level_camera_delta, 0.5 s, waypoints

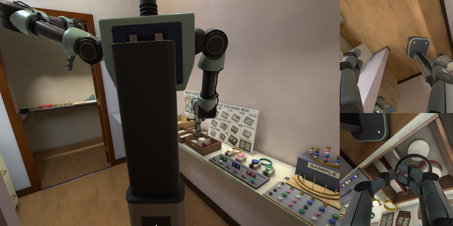R 186 462 1059, 0 98 -19, 2 19 98, 2, tips 0 -9 145, 12 10 146, -12 9 146. L -542 -43 1006, 0 100 0, 100 0 -4, 126, tips 0 75 145, 12 -74 147, -12 -74 147. Base. Camera 569, -1 26 97, 100 5 0

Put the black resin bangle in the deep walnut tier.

R472508516500500500498t500512494i500492497m500492497 L501500500500500500500 B500500500
